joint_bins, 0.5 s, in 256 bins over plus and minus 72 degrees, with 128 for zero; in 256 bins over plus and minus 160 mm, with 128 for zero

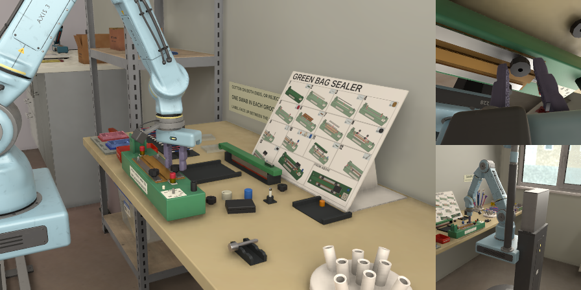R joints 9 26 3 130 -11 27 -43, 435 -40 83, 0 0 -100, 56 -83 0, 30. Torso joints 457. Base. Camera 79 -977 417, 44 85 -28, 89 -46 0

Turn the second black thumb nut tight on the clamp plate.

156 130 158 129 95 131 43 104 128 128 128 128
